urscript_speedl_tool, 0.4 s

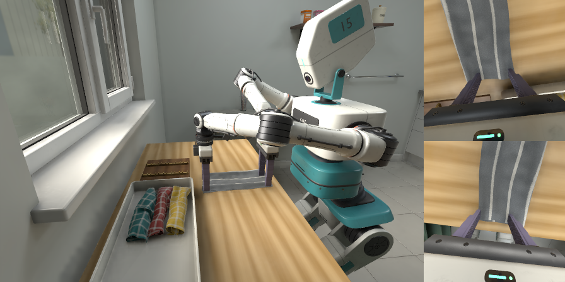R 211 467 824, 0 100 0, -10 0 99, 76. L -32 468 801, 0 100 1, 10 1 -100, 77. Base. Camera 485, -1 34 94, 100 1 0

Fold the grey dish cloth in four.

speedl(in_tool([0.002, 0.002, -0.037, 0.01, 0.00, -0.02]), a=5) # right
rq_move(104) # right
speedl(in_tool([0.001, 0.001, -0.036, 0.01, 0.00, -0.02]), a=5) # left
rq_move(102) # left
set_base([0.000, 0.000, 0.000])
